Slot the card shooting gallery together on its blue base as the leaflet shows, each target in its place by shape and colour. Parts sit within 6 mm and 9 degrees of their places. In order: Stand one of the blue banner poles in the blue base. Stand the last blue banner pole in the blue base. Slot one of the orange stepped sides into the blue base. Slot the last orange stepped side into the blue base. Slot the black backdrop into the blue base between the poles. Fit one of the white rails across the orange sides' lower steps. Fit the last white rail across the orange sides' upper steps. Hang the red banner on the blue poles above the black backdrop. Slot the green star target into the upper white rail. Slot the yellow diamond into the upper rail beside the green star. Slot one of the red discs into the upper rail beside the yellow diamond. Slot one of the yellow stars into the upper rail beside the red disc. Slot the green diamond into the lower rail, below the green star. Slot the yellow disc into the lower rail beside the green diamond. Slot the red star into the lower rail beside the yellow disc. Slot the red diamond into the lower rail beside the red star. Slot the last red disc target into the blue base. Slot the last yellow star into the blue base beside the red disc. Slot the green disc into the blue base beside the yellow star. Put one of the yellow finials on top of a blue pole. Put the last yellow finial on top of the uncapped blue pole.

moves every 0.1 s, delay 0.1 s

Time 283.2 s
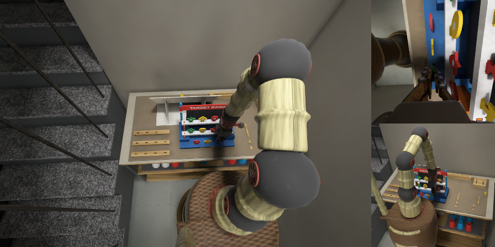C562 R550732347499600499498501600005e548562316

R500507499
hold
hold
hold
hold
hold
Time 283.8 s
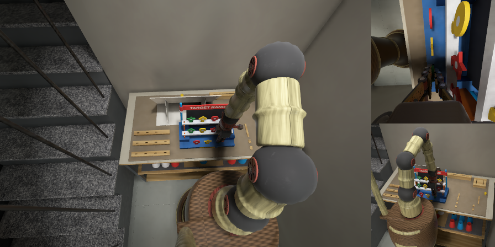C562 R550734347500600500498500600005e548564317

hold
R499499499
hold
hold
hold
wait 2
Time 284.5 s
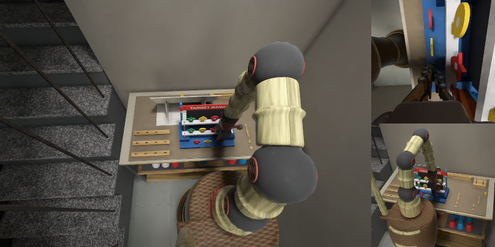C562 R550734347500600500498500600005e547564317

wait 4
R500500500
R500502500
R500504500
R500504499
R500504499
R500504498
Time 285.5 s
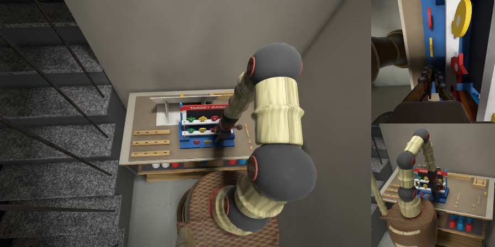C562 R550736347500600499498501600005e548566319

R500505499
R500505499
R500505499
R500505499
R500505499
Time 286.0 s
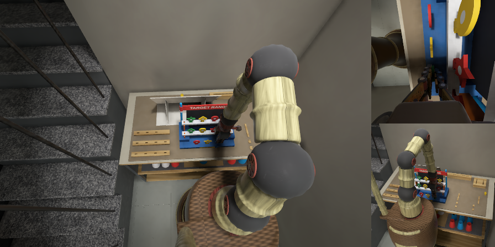C562 R550739347500600499498501600005e548568321

R500504499
R500499499
hold
hold
hold
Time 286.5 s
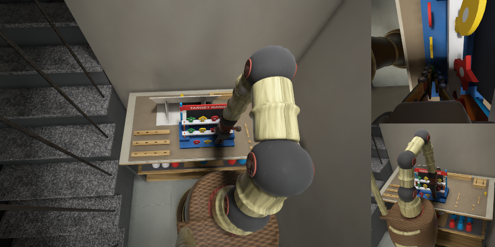C562 R550740347500600500498500600005e548569321

hold
hold
R500499499500500500510
R500499499500500500507
hold
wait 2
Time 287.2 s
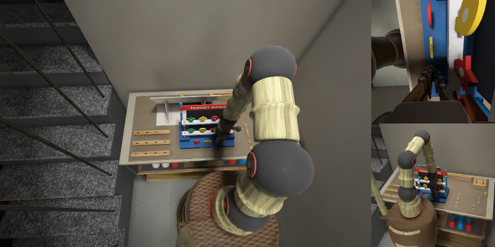C562 R550740347500600499498501600008e547569321

hold
R501498500
hold
hold
hold
R500493499
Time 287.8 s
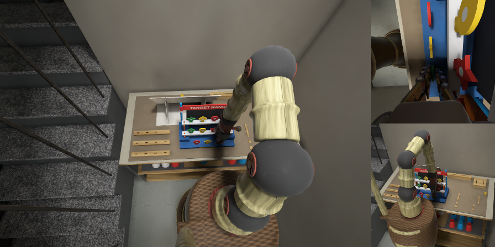C562 R550740347500600500498500600013e548569321

R500485498
R500473499
R500462499
R500451499
R501446499
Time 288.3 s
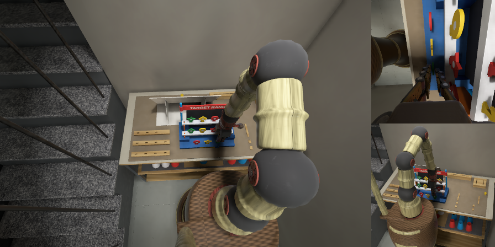C562 R550726347500600500498500600013e547557311

R505446501500501500500
R511449504500503500500
R520458509499506500500
R529469513499509500529
R540483518499512500500
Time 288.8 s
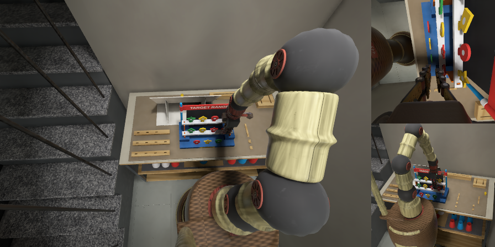C562 R557703351500600501505499600013e549544297

R548493521499515500500
R553500522499516500500
R553503522500517500500
R553504521500517499500
R552503522500517499500
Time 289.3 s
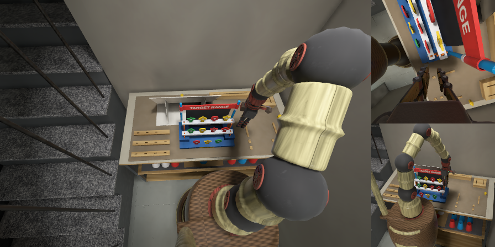C562 R582703361498600500532501595031e561548303

R552503522500516499500
R552503522501516498500
R552503522501516498500
R551503522501517499500
R551503523500517499500
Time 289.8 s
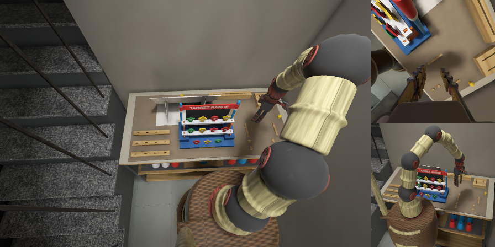C562 R608705372499600500557501582042e575557311

R551503523500517499500
R551503522500516498500
R551503521501516498500
R551502522501516499500
R551503522501517499500
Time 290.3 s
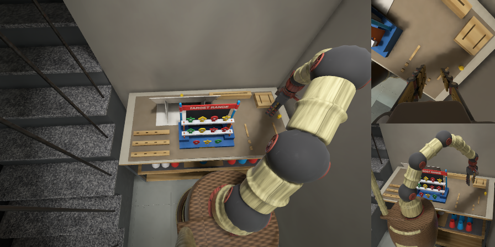C562 R634708383499600499578501562042e588569318

R551503522501516499500
R550505521501516499500
R547510520501515499500
R542518518500514499500
R533528514500511498500
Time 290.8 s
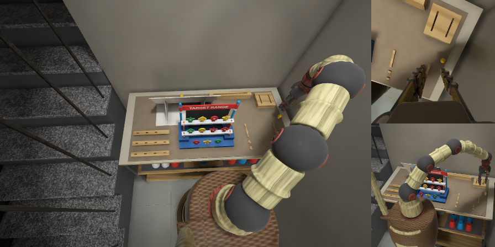C562 R658713393498600499592502539042e602587324

R523536510501508498500
R511537505
R504533502501502499500
R500523500
R499514499
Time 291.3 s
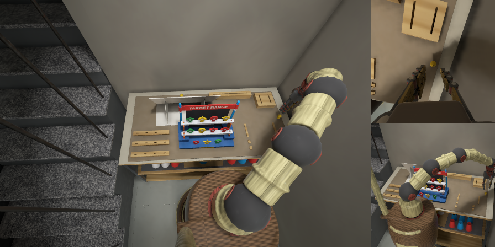C562 R665730396499600499595501531042e607604328

R499505499
hold
hold
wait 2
R498498499
R497497498
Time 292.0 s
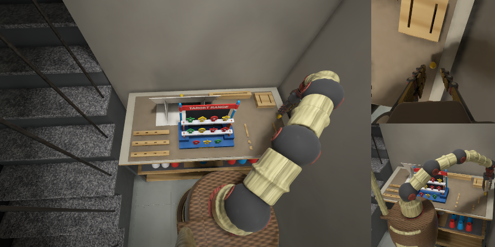C562 R665732396500600500595500531042e607605329

hold
hold
hold
R499504499
R499510499
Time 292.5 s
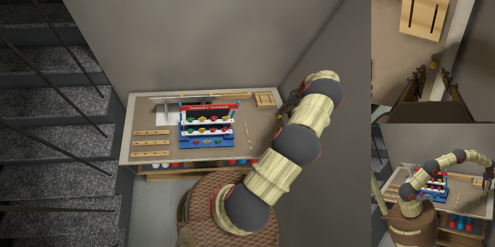C562 R665732396500600500595500532042e607605329

R499518498
R499522499
R499525498
R499523499501500500478
R499517498
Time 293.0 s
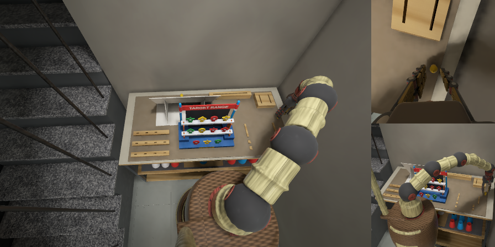C562 R664744396499600500595501531042e609613330

R499510499
R499504499
R499500499
hold
hold
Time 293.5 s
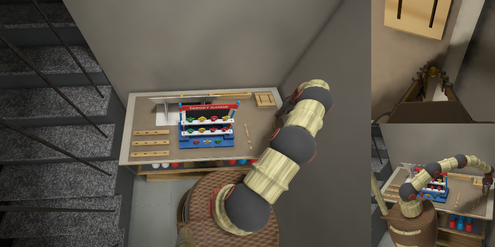C562 R665748396500600500595500531024e609616330

hold
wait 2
R499492499
R499484499
R498471499
R495460497
